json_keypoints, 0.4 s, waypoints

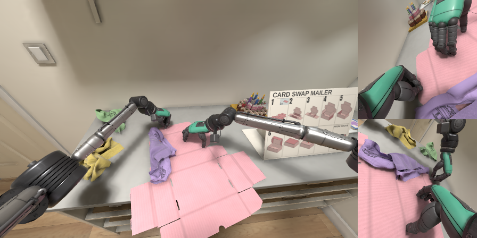R 505 -127 19, 1 0 -100, 52 86 0, 78, tips 15 0 125, 21 93 125, 4 93 126, -12 94 122, -27 95 107. L 631 14 15, 1 -1 -100, -50 87 -1, 0, tips 13 -50 121, 21 -47 123, 4 -49 124, -13 -51 122, -28 -53 109. Base. Head -6 33. Camera 146 -9 490, 75 -8 -66, -10 -99 1
{"right": {"points": [503.7, -126.4, 138.8, 479.1, -168.8, 18.8, 529.9, -84.8, 18.8], "thumb": [15.1, 0.1, 124.6], "index": [20.7, 93.1, 125.2], "middle": [3.8, 93.4, 125.5], "ring": [-12.4, 93.9, 121.9], "little": [-27.5, 94.9, 107.0]}, "left": {"points": [630.0, 14.7, 135.3, 626.3, 22.4, 15.2, 636.4, 5.1, 15.5], "thumb": [13.0, -49.6, 121.3], "index": [21.2, -46.6, 123.3], "middle": [3.7, -48.8, 123.5], "ring": [-12.9, -51.3, 122.0], "little": [-28.0, -53.4, 108.8]}, "base": [0.0, 0.0, 0.000], "head": [-0.102, 0.579]}

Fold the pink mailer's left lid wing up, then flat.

{"right": {"points": [508.2, -127.7, 121.8, 483.2, -170.3, 1.9, 534.3, -86.1, 1.8], "thumb": [15.0, -0.1, 123.9], "index": [21.0, 93.6, 125.5], "middle": [4.0, 93.8, 125.0], "ring": [-12.4, 94.1, 121.9], "little": [-27.4, 94.8, 107.0]}, "left": {"points": [631.5, 16.5, 119.0, 626.7, 25.7, -1.0, 636.8, 8.4, -1.0], "thumb": [20.5, -81.1, 100.3], "index": [19.2, -29.7, 113.8], "middle": [5.0, -39.5, 118.7], "ring": [-12.9, -51.7, 122.0], "little": [-27.9, -54.1, 108.8]}, "head": [-0.099, 0.579]}
